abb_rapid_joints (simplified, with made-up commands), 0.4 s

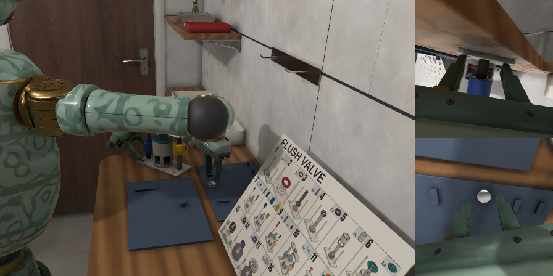R joints 105 75 -112 103 114 -89 84, 436 -429 53, 0 0 -100, 50 87 0, 38. L joints 67 10 -80 69 -80 49 -78, 494 -135 22, -9 -86 -51, 99 -10 0, 55. Torso joints 317. Base. Camera -426 -845 594, 82 41 -40, 46 -89 3
T_ROB_R: MoveAbsJ [104.8,74.7,-112.1,103.1,114.3,-88.7,84.1], v10, fine, tool0;
T_ROB_R: g_MoveTo 37.5;
T_ROB_L: MoveAbsJ [67.2,10.3,-80.4,68.5,-80.1,49.3,-78.3], v10, fine, tool0;
T_ROB_L: g_MoveTo 54.9;
Set_torso [316.5];
Set_base [0.0,0.0,0.0];

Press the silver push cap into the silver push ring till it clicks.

T_ROB_R: MoveAbsJ [101.9,73.7,-112.5,101.8,111.9,-84.9,82.6], v60, fine, tool0;
T_ROB_L: MoveAbsJ [67.2,9.8,-81.3,67.4,-80.8,49.4,-78.2], v20, fine, tool0;
Set_base [0.0,-0.1,0.0];
